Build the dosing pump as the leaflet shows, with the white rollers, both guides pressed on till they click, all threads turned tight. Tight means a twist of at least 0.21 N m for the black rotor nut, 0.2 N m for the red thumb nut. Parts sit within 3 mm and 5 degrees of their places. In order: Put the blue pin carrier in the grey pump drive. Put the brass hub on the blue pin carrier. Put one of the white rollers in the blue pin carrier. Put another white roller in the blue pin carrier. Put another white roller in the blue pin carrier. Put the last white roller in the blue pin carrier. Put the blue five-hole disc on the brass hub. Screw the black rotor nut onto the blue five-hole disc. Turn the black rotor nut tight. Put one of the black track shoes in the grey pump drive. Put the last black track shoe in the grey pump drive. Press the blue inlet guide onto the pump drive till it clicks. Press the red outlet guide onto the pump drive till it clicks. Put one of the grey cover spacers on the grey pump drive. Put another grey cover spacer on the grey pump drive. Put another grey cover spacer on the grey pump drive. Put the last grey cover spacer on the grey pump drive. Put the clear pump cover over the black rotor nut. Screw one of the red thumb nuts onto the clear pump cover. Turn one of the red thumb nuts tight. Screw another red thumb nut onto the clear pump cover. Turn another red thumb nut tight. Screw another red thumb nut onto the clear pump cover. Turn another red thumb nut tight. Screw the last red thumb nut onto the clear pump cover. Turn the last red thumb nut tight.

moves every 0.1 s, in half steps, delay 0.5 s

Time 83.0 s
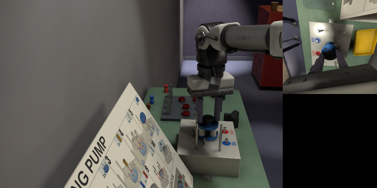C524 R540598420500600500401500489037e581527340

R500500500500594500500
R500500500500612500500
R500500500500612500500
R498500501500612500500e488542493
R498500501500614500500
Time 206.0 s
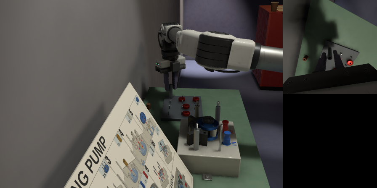C524 R524612513500600500590500543023e545550425

hold
hold
R500490500
R499470498
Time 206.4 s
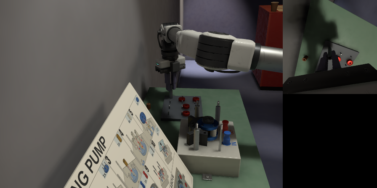C524 R524612513500600500590500543013e545550425

R502452483
R505442459
R511444435e496474431
R515450419
R517454410
R516456407
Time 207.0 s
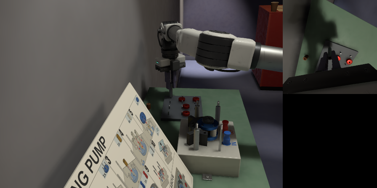C524 R524609513500600500590500543012e545549425

R516456407
R518456406
R518456406
R518456406
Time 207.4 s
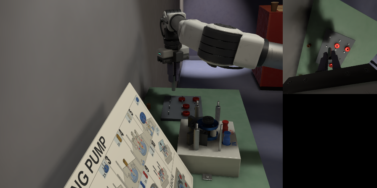C524 R526598501500600500590500543012e544543412

R516456407
R516456406500502500500
R518460406
R517466404
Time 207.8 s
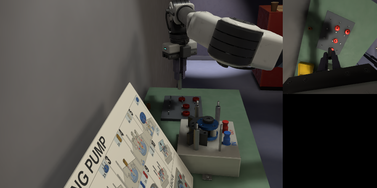C524 R529588481500600500590500543012e547537392

R519476402
R518486398
R520496397
R520500397
